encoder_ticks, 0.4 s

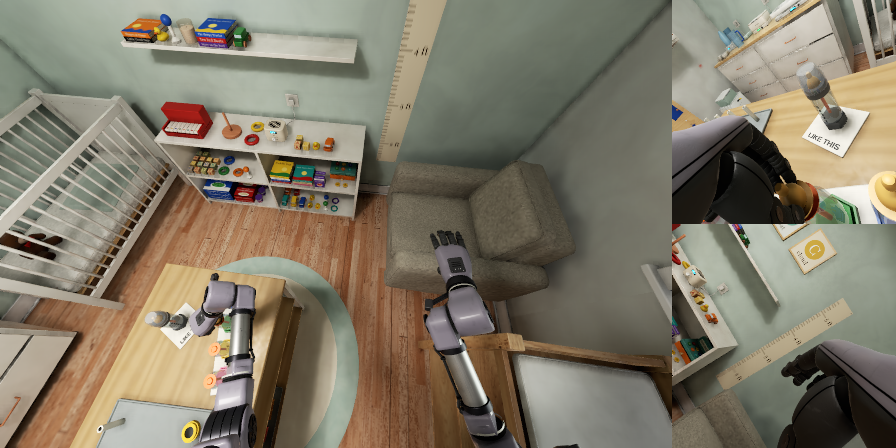R joints -25 12 128 -25 -43 16, 408 -369 1163, 42 -38 -82, 89 2 45, 96, tips 15 -12 123, 26 105 124, 5 106 125, -16 106 122, -40 102 103. L joints 7 1 75 -33 -96 112, 394 390 954, 0 0 -100, 36 -93 0, 19, tips 15 -26 125, 22 -61 126, 5 -60 125, -12 -43 56, -28 -40 51. Torso joints 784. Base. Camera 224 -12 1800, 48 -9 -87, -19 -98 0
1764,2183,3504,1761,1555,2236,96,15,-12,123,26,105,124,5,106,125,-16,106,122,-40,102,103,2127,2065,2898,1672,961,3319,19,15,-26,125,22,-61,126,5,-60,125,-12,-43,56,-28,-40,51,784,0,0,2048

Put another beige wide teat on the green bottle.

1764,2183,3504,1762,1555,2235,96,15,-12,123,26,105,124,5,106,125,-16,106,122,-40,102,103,2128,2063,2870,1660,984,3338,4,16,-35,122,21,-53,123,5,-56,124,-12,-42,56,-27,-40,51,784,0,0,2048
